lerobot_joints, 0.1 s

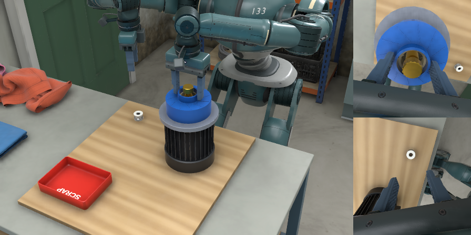R joints 105 58 -83 113 -74 106 -55, 392 -249 232, -1 -1 -100, -92 -39 1, 50. L joints 108 9 -88 70 -75 100 -117, 496 3 252, 0 0 -100, 0 -100 0, 63. Torso joints 330. Base. Camera 1435 504 936, -70 -41 -59, -48 88 -3
{"right_j1.pos": 105.3, "right_j2.pos": 58.1, "right_j3.pos": -82.6, "right_j4.pos": 113.2, "right_j5.pos": -74.0, "right_j6.pos": 105.7, "right_j7.pos": -55.2, "right_grip.pos": 46, "left_j1.pos": 108.0, "left_j2.pos": 8.8, "left_j3.pos": -88.2, "left_j4.pos": 69.8, "left_j5.pos": -74.6, "left_j6.pos": 100.0, "left_j7.pos": -117.5, "left_grip.pos": 57, "t1.pos": 330.3, "forward.pos": 0.0, "left.pos": 0.0, "turn_left.pos": 0.0}

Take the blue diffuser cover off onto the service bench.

{"right_j1.pos": 107.3, "right_j2.pos": 58.1, "right_j3.pos": -84.9, "right_j4.pos": 112.9, "right_j5.pos": -73.1, "right_j6.pos": 104.8, "right_j7.pos": -30.1, "right_grip.pos": 46, "left_j1.pos": 107.7, "left_j2.pos": 8.9, "left_j3.pos": -88.3, "left_j4.pos": 69.8, "left_j5.pos": -74.8, "left_j6.pos": 99.8, "left_j7.pos": -117.6, "left_grip.pos": 21, "t1.pos": 328.8, "forward.pos": -0.2, "left.pos": 0.0, "turn_left.pos": 0.0}
